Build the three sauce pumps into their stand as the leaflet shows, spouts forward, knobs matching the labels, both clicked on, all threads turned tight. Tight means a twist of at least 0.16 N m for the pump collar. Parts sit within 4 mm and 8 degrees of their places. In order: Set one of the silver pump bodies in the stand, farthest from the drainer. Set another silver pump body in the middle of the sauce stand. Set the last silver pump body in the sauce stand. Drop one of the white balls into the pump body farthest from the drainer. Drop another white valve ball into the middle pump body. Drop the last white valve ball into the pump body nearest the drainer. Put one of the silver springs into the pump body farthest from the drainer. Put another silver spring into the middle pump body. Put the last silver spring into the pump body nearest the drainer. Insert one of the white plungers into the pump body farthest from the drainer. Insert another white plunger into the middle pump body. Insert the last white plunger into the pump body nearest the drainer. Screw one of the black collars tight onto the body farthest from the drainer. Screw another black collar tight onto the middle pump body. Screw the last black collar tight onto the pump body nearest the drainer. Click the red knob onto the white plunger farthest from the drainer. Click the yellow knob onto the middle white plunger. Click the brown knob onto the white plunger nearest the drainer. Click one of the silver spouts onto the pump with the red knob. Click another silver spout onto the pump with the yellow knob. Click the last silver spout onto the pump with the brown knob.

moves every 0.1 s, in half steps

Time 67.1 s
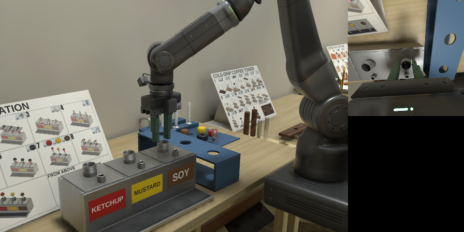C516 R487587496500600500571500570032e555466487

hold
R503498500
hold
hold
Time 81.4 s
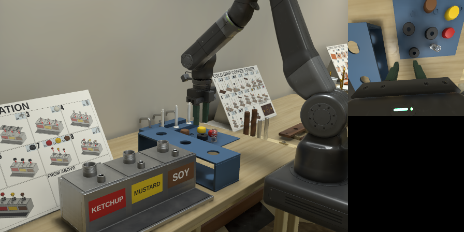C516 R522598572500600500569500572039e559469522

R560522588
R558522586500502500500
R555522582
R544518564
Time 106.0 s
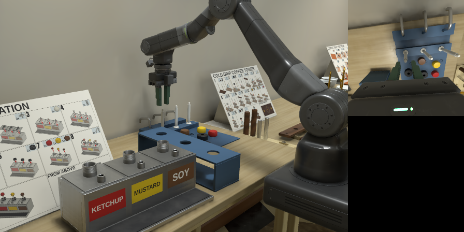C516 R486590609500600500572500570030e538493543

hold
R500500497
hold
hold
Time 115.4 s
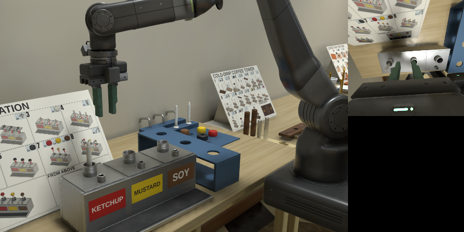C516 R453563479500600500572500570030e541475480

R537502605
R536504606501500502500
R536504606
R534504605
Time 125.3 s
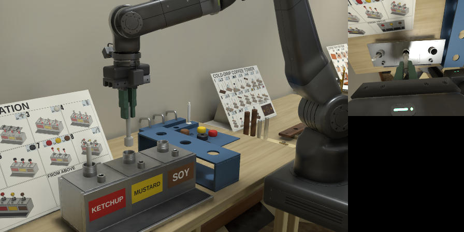C516 R467564474500600500571500570011e552468479

R504498505
hold
hold
hold
R501502502
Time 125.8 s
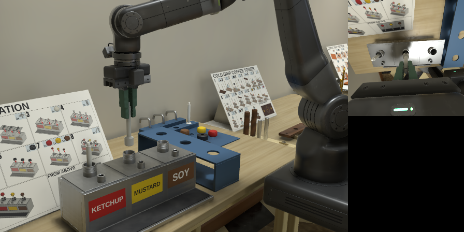C516 R467564474500600500571500570011e552468479

R501506502
R503516500
R503526500
R503534500
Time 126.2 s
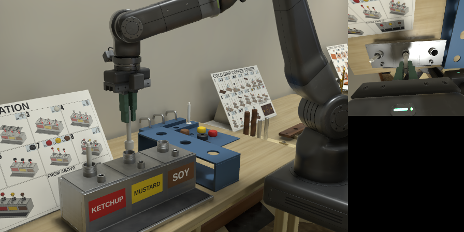C516 R467567474500600500571500570011e551469479

R501540502
R501552502
R503558500
R503550500
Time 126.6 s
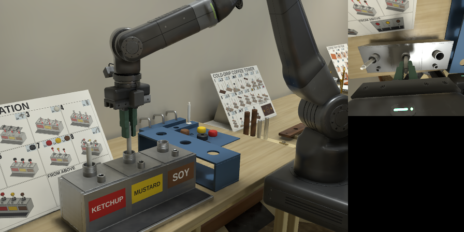C516 R467577475500600500571500570011e546472478

R503536500
R503518500
hold
hold
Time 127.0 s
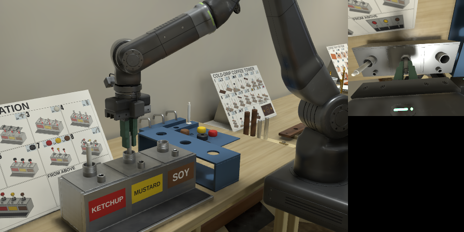C516 R467584474500600500571500570011e544473477

R501498502500500500519
hold
hold
hold
hold
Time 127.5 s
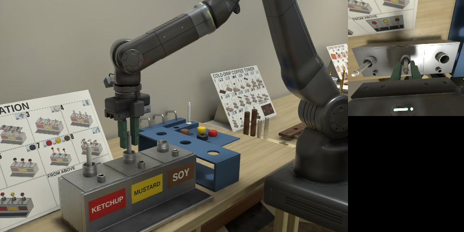C516 R467584475500600500571500570023e544473477

hold
R503488500
R503470500
R502442499
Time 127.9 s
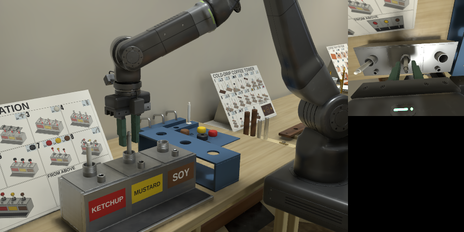C516 R467581475500600500571500570030e545472477

R502412499
R510410523
R521436564
R528468597
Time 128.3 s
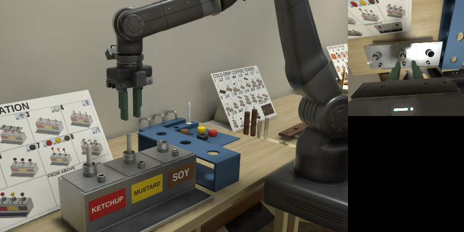C516 R469565480500600500571500571030e553467481

R530488608500498500500
R533496609
R533500609
R533502609
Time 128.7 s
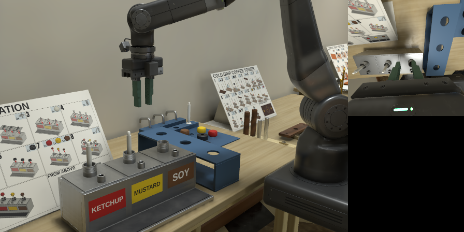C516 R475563504500600499570501571030e558465490

R534506610
R534506610
R534506610
R533508609
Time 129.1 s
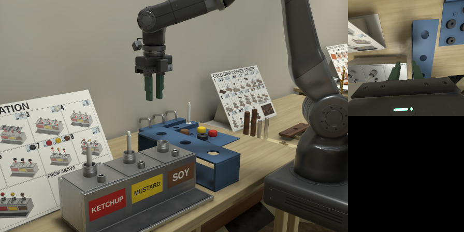C516 R482565527500600499570501571030e559464498

R533508609
R533510609
R533510609
R533512609502498499500
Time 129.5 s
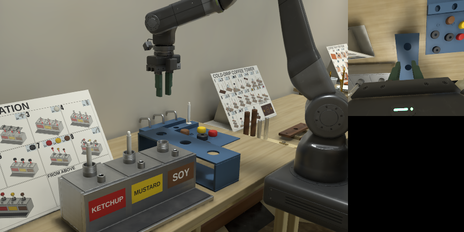C516 R488567548500600499570501571030e558466507

R533512606
R533514606
R531514607
R531516607
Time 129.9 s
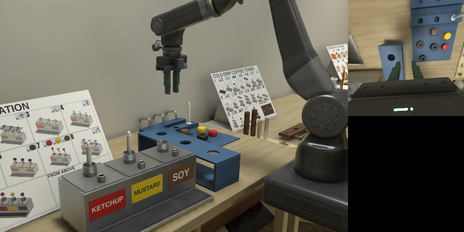C516 R495570574500600500570500572030e556469518

R533516606
R533516606
R533518606501500502500
R533520606
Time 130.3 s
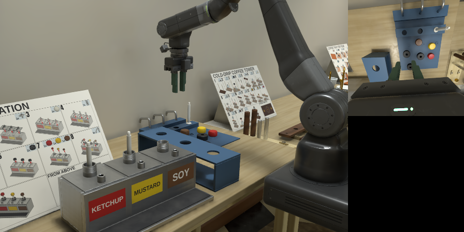C516 R501574594500600500570500572030e553475532

R532522604
R530526605
R532528604
R531532600502498499500
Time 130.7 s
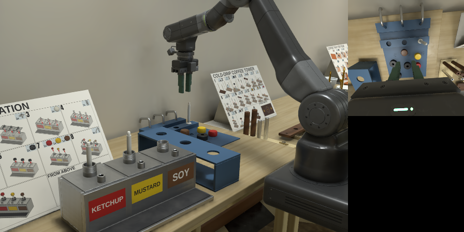C516 R508579617500600499570501572030e552485547

R528538597
R522542579
R516540551
R509526521
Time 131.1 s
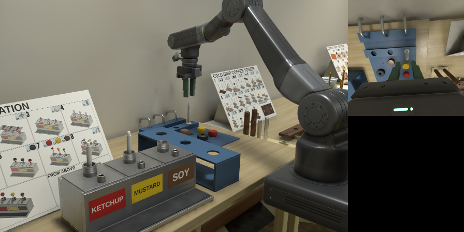C516 R513589637500600499569500573030e550496559

R502510506
hold
hold
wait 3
R501498494
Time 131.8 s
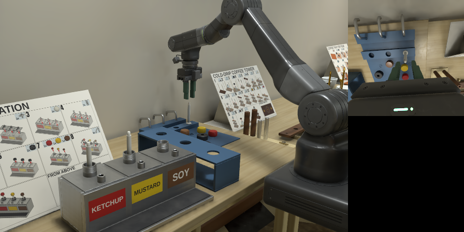C516 R513590638500600500569500573030e550497560

hold
R499498496
hold
hold
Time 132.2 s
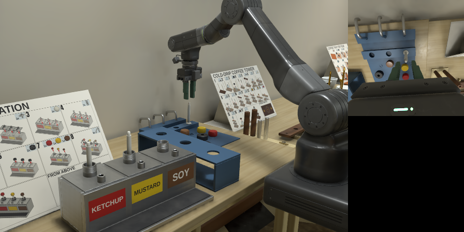C516 R513590638500600500569500573030e550497560

R502514499
R500534497
R500552497
R500556497
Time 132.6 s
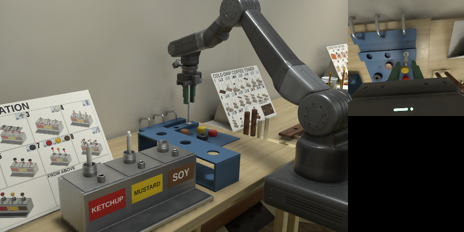C516 R513597638500600500569500573030e549500561

R502544499
R502528499
R500512497
hold
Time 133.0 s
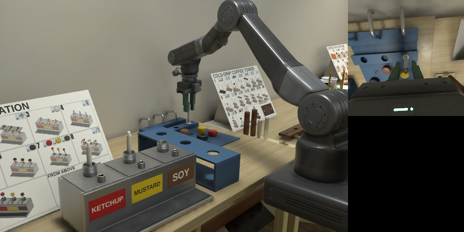C516 R513604638500600500569500573030e548502563

hold
R502498499500500500478
hold
hold
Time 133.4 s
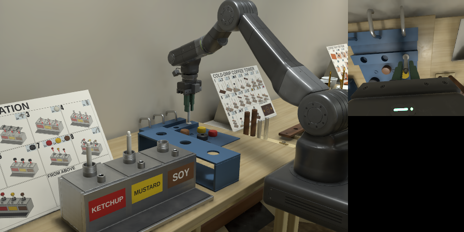C516 R513604638500600500569500573011e548502563

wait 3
R499498498501500502497
R499498498501500502497
R500498497500500500497
R502498499500500500497
R502498499500500500504
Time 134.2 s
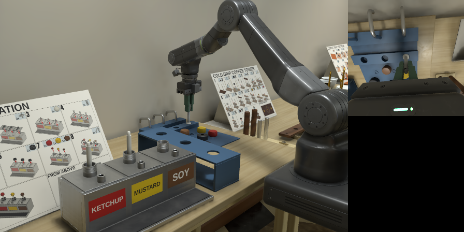C516 R513604638500600500569500573011e548502563

hold
hold
R500480497
R500456497
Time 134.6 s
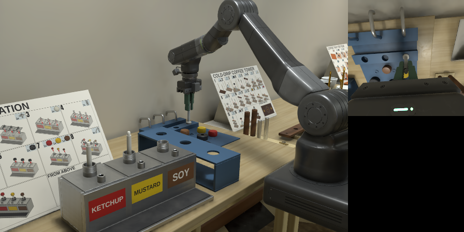C516 R513602638500600500569500573011e548502562

R500424497
R500406490
R493414455
R487436420
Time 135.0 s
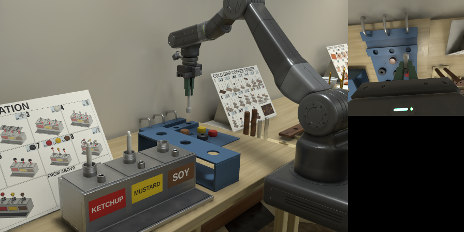C516 R512585632500600500569500572011e551493556

R482454398
R482464393
R482470393
R483472392
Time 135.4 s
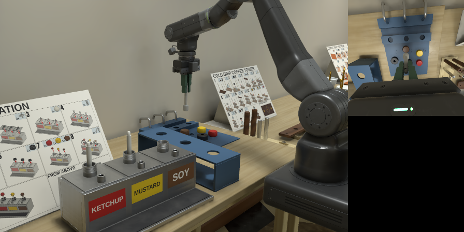C516 R509578612500600501569500572011e554480540

R482474391
R482476391
R483476392
R483476392
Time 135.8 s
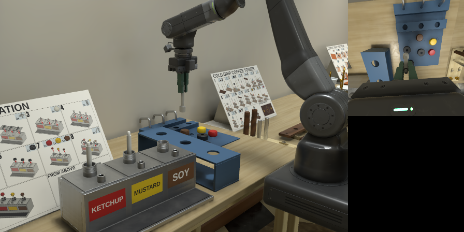C516 R504572586500600501569500572011e557471525

R482478391
R482480391
R483480392
R483480392
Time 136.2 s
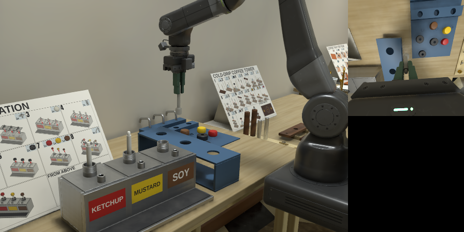C516 R500569565500600501569499572011e562465512

R482482391
R482484391
R483484392
R483484392
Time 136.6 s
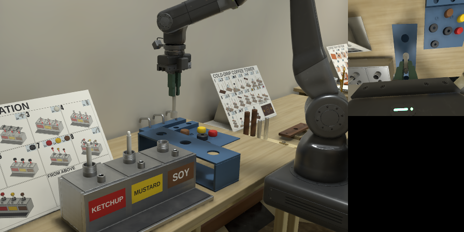C516 R496565539500600501569499572011e567462502

R482486391
R483488389
R485490391
R483490392
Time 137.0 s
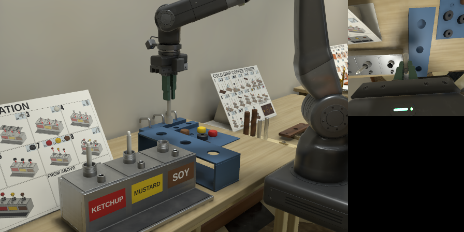C516 R492563515500600501569499572011e570460494

R481494393
R482498398
R486506423
R492512450
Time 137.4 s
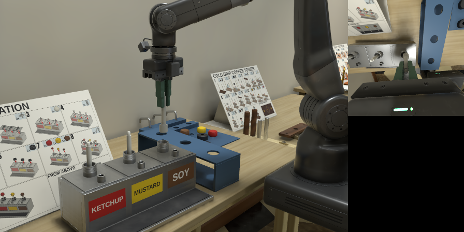C516 R488563496500600501569499573011e570461488

R497508480
R501502494
hold
hold
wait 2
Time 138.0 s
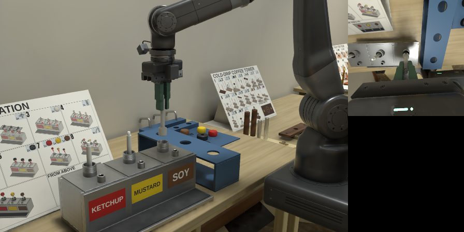C516 R488564494500600500569500573011e569461488

R502498506
hold
hold
R503500500
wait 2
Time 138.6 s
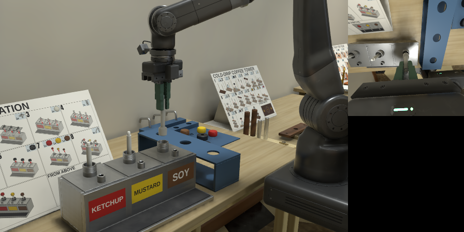C516 R488564495500600500569500573011e569461488

R503500500
R503504500
R503516500
R503526500
R503534500
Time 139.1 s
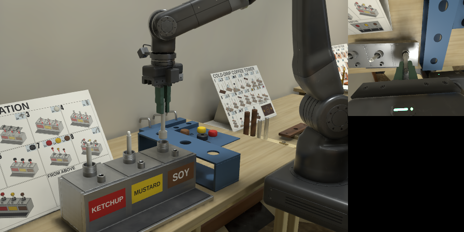C516 R488567495500600500569500573011e567461487

R501540502
R500550500
R501560502
R503552500
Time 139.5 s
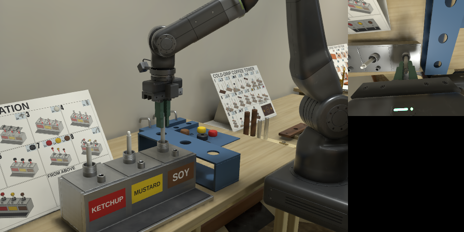C516 R488577495500600500569500573011e561464487

R503538500
R503518500
hold
hold
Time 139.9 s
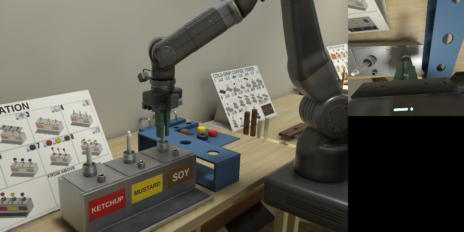C516 R488584495500600500569500573011e558465486

R501498502500500500519
hold
hold
R503500500
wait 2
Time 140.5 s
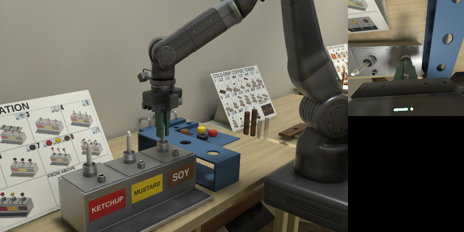C516 R488584495500600500569500573012e558465486

hold
hold
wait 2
R503478500
R503454500
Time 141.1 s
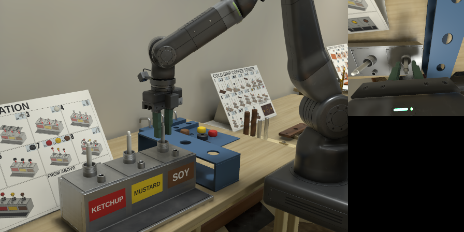C516 R488583495500600500569500573030e559464487

R503424500
R505408506500496500500
R520436540500470500500
R537480578500442500530
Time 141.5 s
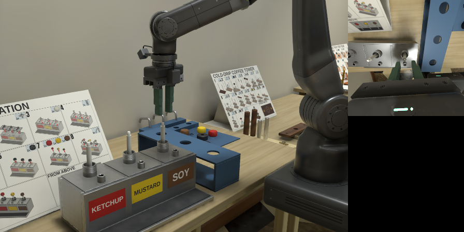C516 R490567498500600500562500578030e569461488

R547516598500430500500
R548532599500428500500
R547542598500426500500
R546546596502426499500
